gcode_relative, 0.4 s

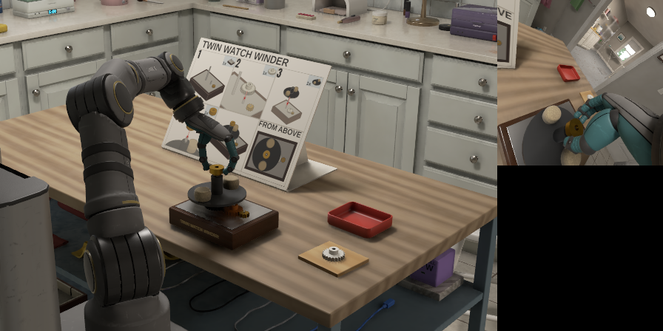R 471 211 128, 0 0 -100, 35 -94 0, 32, tips 13 17 105, 20 62 105, 6 61 105. Base. Camera -614 -857 732, 69 62 -37, 67 -74 0

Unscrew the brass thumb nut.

G91 G1 X-0.9 Y-0.4 Z0.0 A-0.1 B0.0 C0.5 S21.6
M100 (thumb) -0.5 5.3 0.1
M100 (index) 0.0 -4.3 0.0
M100 (middle) 0.0 -4.6 0.0
